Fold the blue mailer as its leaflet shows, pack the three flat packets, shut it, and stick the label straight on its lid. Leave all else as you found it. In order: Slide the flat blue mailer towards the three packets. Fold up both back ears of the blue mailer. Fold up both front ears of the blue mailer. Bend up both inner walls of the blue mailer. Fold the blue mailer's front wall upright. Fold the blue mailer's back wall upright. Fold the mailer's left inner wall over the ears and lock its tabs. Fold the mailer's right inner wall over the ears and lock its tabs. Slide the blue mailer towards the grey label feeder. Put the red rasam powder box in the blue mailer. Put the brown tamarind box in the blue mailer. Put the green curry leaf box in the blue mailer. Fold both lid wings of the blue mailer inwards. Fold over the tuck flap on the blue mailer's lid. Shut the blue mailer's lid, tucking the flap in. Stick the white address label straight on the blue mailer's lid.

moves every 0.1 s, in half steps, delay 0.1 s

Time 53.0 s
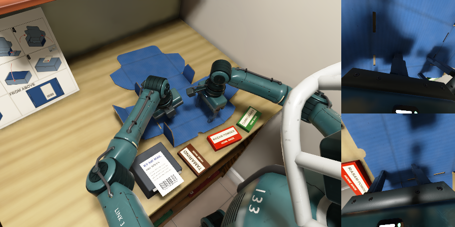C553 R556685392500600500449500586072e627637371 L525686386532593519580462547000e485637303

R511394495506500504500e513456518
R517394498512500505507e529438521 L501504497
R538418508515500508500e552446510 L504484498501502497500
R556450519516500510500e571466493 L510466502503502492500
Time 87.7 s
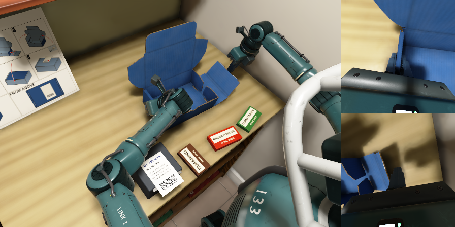C553 R584674440484598511585509553000e635628373 L503682392462580547585510552012e485638303

L498542496504500496500
L496544496501502497500
L496544496500502500500
hold
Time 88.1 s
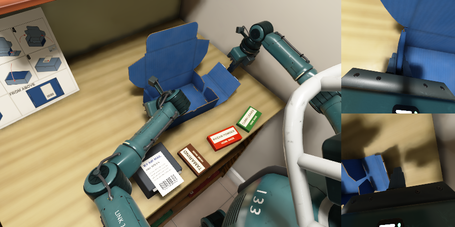C553 R584674440483598511585509553000e635628373 L504682393466580549585504552010e484639301

hold
hold
hold
L494536496500502504514
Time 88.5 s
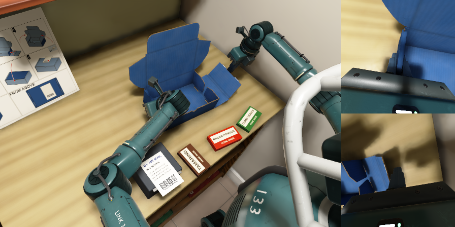C553 R584674440484598510585509553000e635628373 L504683393466580549585504552010e484639301

hold
hold
L492534497
L492532497503500505504
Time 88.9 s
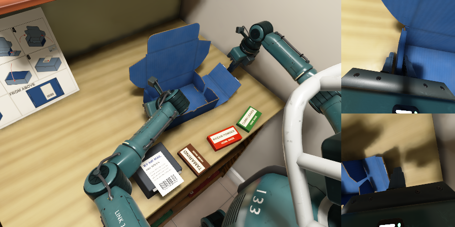C553 R584674440484598510585509553000e635628373 L504683392467581548586504552024e484639301

L495530498500498513500
L499528498496496518494
L503520501504496504500e504504500
L504510504513498491500
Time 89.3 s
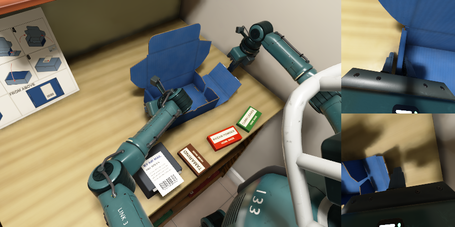C553 R584674440484598510585509553000e635628373 L505683392463582544585510552022e486639303

L499508503515498490500
hold
hold
hold
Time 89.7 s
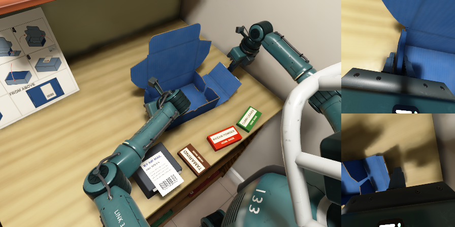C553 R584675441484598510585509553000e635628373 L505683392468581549585501553022e484639301

hold
hold
R500502500
hold
hold
R500502500
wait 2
R501478497500500500510
R504456491500498500518
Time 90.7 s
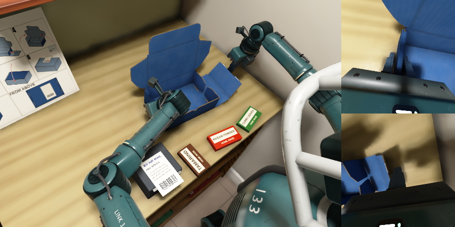C553 R584675440484598510585509552000e635628373 L505683392468581549585501553022e483639301

R505440488501488497500
R502440486500472496521
R486446476502454495500e503472510
R469458464503440492515
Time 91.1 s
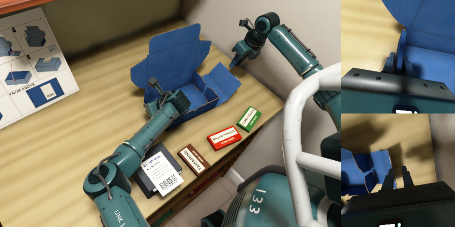C553 R585664438484598509580507560027e637624374 L505683392468581549585501553022e483639301

R452476457502432490500
R442490455502430490515
R437502456502432490500
R438502457502434490515
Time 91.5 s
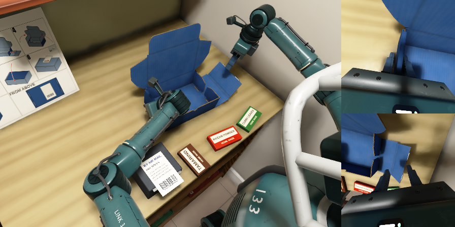C553 R576657430487599504545502589051e634622376 L505683392468581549585501553022e483639301

R441504458502432490500
R446506460503432492515
R454516467503434492500
R462526474502434490516
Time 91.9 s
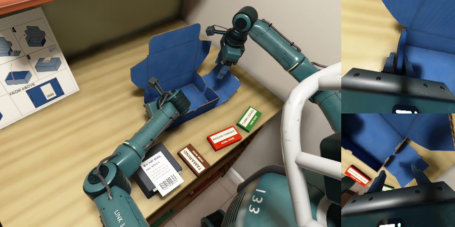C553 R564658421493600501497499600074e626622377 L505683392468581549585501553022e483639301

R477536485502432490500
R488540495503436492500
R498538501502460495500
R498532501
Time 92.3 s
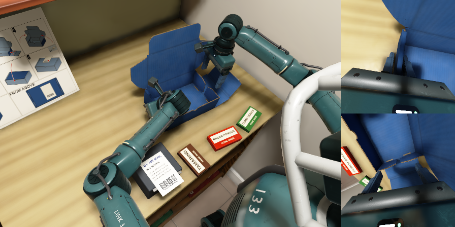C553 R559664417499600500452500588090e621623377 L505683392468581549585501553022e483639301

R500526500
R500522500498500501488
R499520503
R498522501500500500480
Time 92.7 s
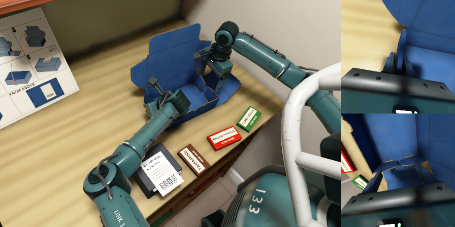C553 R559670417500600500446500584090e621625376 L505683392468581549585501553022e483639301

R502522495
R505524488
R506524490
R504520496499500498489
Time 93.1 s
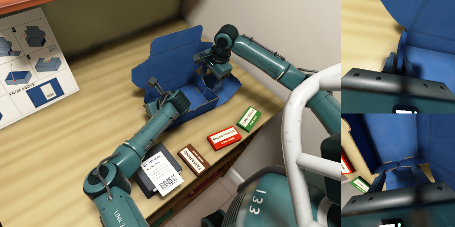C553 R559672416500600500446499584070e622626376 L505683392468581550585501553022e483639301

R504498498
R503466501500504500487
R502434504500518504500e509470509
R506420508500534504487
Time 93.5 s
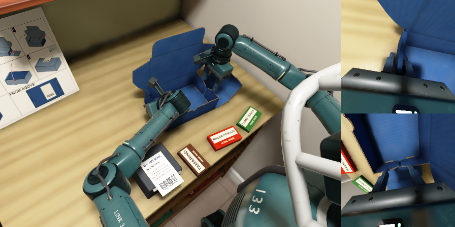C553 R560670415500600500447501585050e622625376 L505683392468581549585501553022e483639301

R522434527499548507500
R540456547497558508486
R554480562496564509500
R558496570496566509486
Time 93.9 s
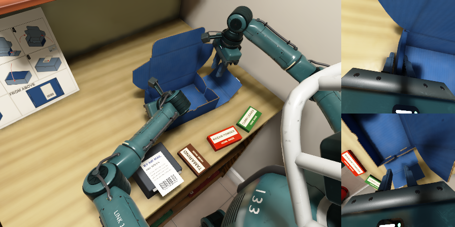C553 R564656420495600500476499597028e625620378 L505683392468581550585501553022e483639301

R560504570497566508500
R560508570497564508490
R556514566497564508500
R550524560497564508495
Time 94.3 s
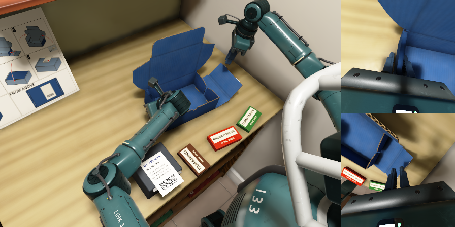C553 R576656434489599501522501597005e629618377 L505683392468581550585501553022e483639301

R535544543497564508500
R516562523497564508500
R505566509499564507500
R502556504499560507500
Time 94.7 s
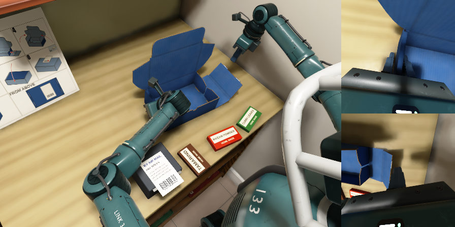C553 R584664443485599505564506577000e630621376 L505683392468581550585501553022e483639301

R500546500498542505500
R498538501499520503500
R496524502e504502498
hold
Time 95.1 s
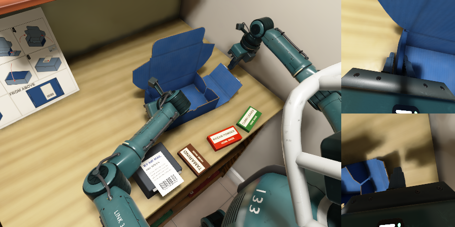C553 R584673443483598510584509554000e632627374 L505683392468581550585501553022e483639301

hold
hold
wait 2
R499500503
hold
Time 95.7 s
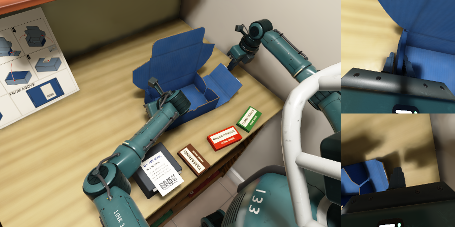C553 R584675443484598510584509554000e633626374 L505683392468581550585501553022e483639301

R498500501
hold
hold
R475506481504504516512
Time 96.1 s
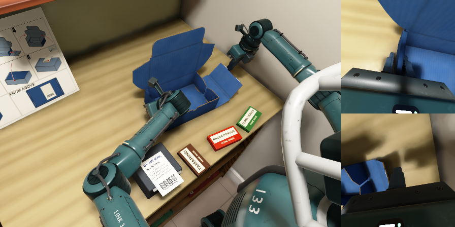C553 R584674443484598510584509554000e633626374 L505683392468581550585501553022e483639301

R449510461507506532526
R441510454507506541500
R443506462506506544527
R441498463505508545500
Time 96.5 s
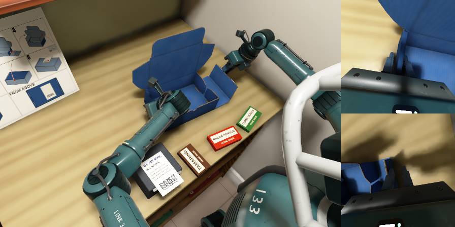C553 R575675437464592516583524551026e640632370 L505683392468581549585501553022e483639301

R441490463505510545523
R438482462502508539500
R438480462502508530514
R435484459505506515500
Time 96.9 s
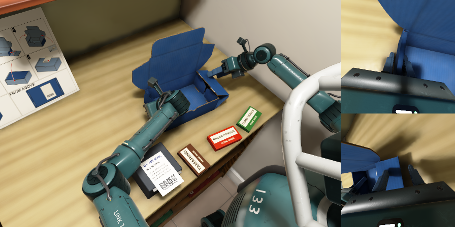C553 R563672428440577521575546547058e647638363 L505683392468581550585501553022e483639301

R435492461510502497504
R448504468517500476500
R465514480524500463494
R482520491525500461500
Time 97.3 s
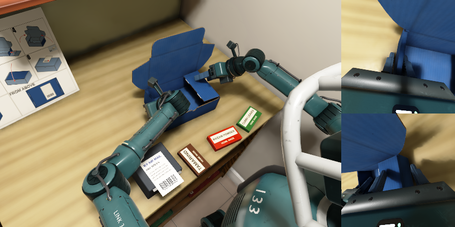C553 R551671421445578530579536550066e644641363 L505683392468581550585501553022e483639301

R493526499524500463490
R499530503521502471500
R504536504520502481489
R510534506517502489500
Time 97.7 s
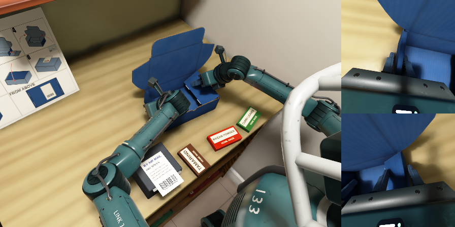C553 R550676420464582544584509553047e637641365 L505683392468581550585501553022e483639301

R511530508515500490488
R514522511512500489500
R515516512511500486489
R521510514511500481500
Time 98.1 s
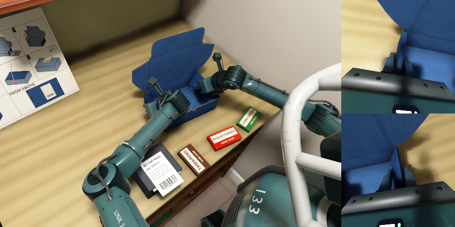C553 R552681421470579553584497554027e638643364 L505683392468581550585501553022e483639301

R521504514512500478490
R515502512508502485492
hold
hold
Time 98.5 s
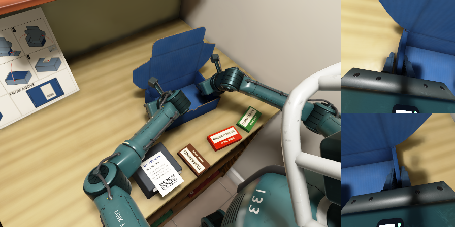C553 R555682423478579557583485553015e637643365 L505683392468581549585501553022e484639301

R504504507
R504516507503500496500
R505528506
R504534504500502500500
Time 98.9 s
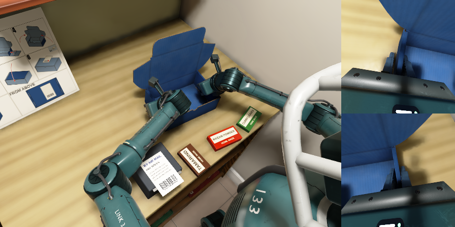C553 R555682423477579558583484554016e637643364 L505683393467581549584501554022e484639302

R506540504496502502500
R506544504495502503500e504506496
R506544504494502501510e503504496
R506542504
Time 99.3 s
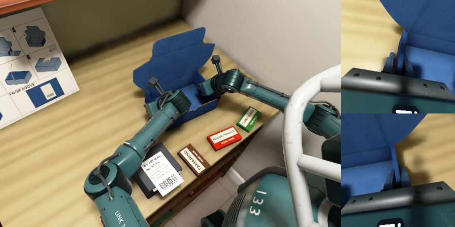C553 R554683423474578557584489553015e638643364 L505683392467581549584501554022e484639302

hold
hold
R503530505503500501503
R503530505504500500500
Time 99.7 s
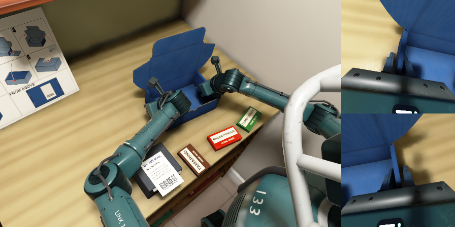C553 R555685423476580555584489553028e637643364 L505683392467581549584501554022e484639302

R500528504504500498494
R496520502497500508500
R494510501492500520500
R496508502494500519500
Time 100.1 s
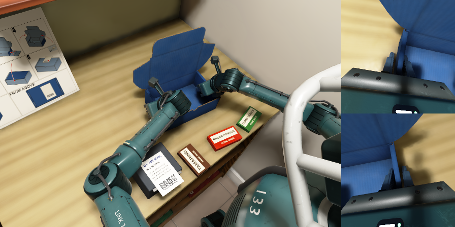C553 R554685423474581553584492553022e637643364 L505683392467581549584501554022e484639302

hold
hold
hold
hold
hold
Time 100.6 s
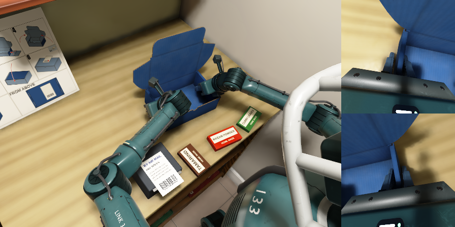C553 R554684422470580552585498553022e639643364 L505683392467581549584501554022e484639301

R506502499485500492500 L498508501488500495500
R510492493469500482504 L502502499476500488500
R506486486462498479500 L505494502471500483500
R505486475465498480500 L511486499472500480503
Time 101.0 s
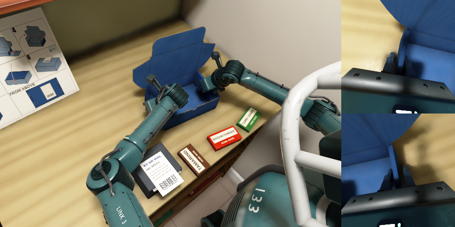C553 R555684422478589540585498553026e636641366 L506683392472588539584503554022e485638303

R500494478476500488500 L512488494470498480500
R493500486 L512494489470498480500
R486500480499502498500 L513498487468500480500
R483500471500504500500 L512498487470500481500
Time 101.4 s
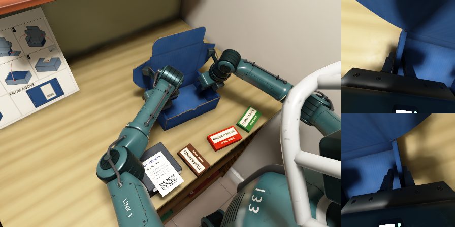C553 R555682418485595527585499553026e630639369 L508681391486597519584502554025e490633309

R477500458500506500500 L512498494481500489500
R468500445499508503500 L517498503
R456500430499506503500 L514498497501504497500
R444500421497504504500 L510496488503506496500
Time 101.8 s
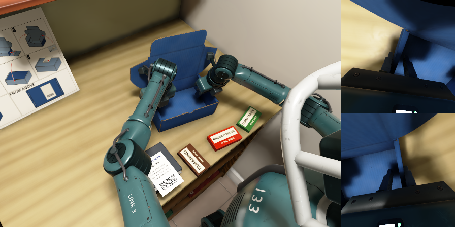C553 R554682411489595529589496546030e629640368 L507681388492599507584503554029e494629312

R437500415497502504500 L507496479503508496500
R436500418498502505500 L506496472502510499500e467512479
R438500426496500506505e460514496 L504496469502512499506
R444498438498498505490 L503498465502512499500
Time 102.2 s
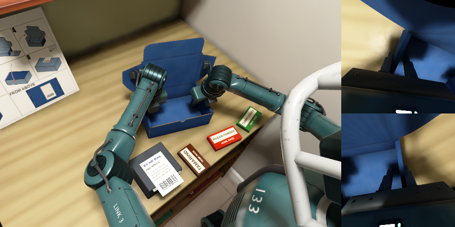C553 R548682399491595530592496540031e626644366 L500681381493599508587502549029e484633306

R464488460 L501498466500510500500
R482476478 L499498467500510500500
R494460488497494504493 L495498471500508500500
R499450485499496503496 L486498473501506502505
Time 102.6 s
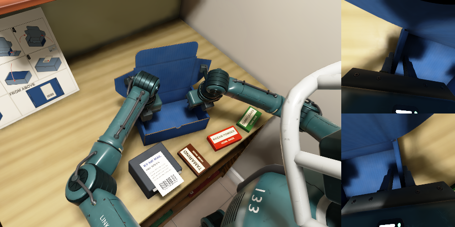C553 R545680394490595529592497540026e623644366 L496681373495599508590501543026e476636298

R504446482500492500500 L481488480
R513446482499486498509 L479478486
R525456474496466493500 L486470489
R537474463495446489509 L496466488
